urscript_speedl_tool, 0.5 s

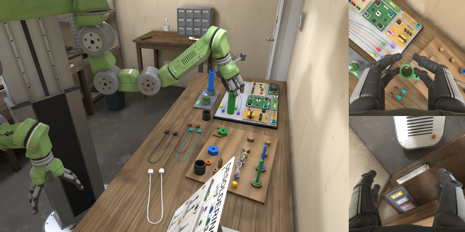R -414 633 555, 0 100 0, 78 0 63, 126, tips 18 -74 147, 18 74 147, -18 74 147, -18 -74 147. L 250 438 933, 41 90 12, 29 0 -96, 21, tips 18 19 147, 18 -18 146, -18 -21 147, -18 21 147. Base. Camera 1427, -1 51 86, 100 3 0

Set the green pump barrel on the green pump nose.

speedl(in_tool([0.000, 0.000, 0.000, 0.00, 0.00, 0.00]), a=5) # right
rq_move(0) # right
set_thumb([0.000, 0.000, 0.000]) # right
set_index([0.000, 0.000, 0.000]) # right
set_middle([0.000, 0.000, 0.000]) # right
set_ring([0.000, 0.000, 0.000]) # right
speedl(in_tool([-0.014, -0.234, -0.018, 0.16, -0.01, -0.35]), a=5) # left
rq_move(210) # left
set_thumb([0.000, 0.000, 0.000]) # left
set_index([0.000, 0.000, 0.000]) # left
set_middle([0.000, 0.002, -0.002]) # left
set_ring([0.000, -0.005, -0.002]) # left
set_base([0.000, 0.000, 0.000])
